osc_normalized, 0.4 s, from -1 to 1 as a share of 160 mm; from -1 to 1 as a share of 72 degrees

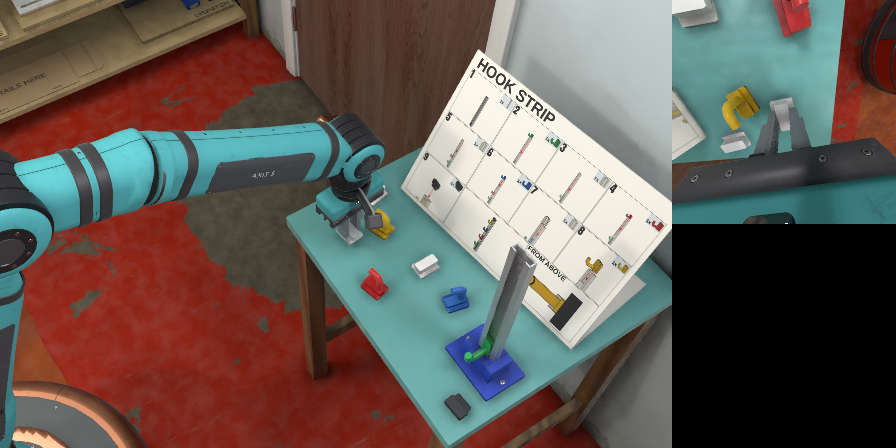R 737 -265 31, 0 0 -100, -96 29 0, 16. Camera 84 -691 1243, 45 31 -84, 57 -82 0

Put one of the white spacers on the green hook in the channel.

[-0.053, -0.243, 0.469, 0.126, -0.198, -0.147, 0.98]
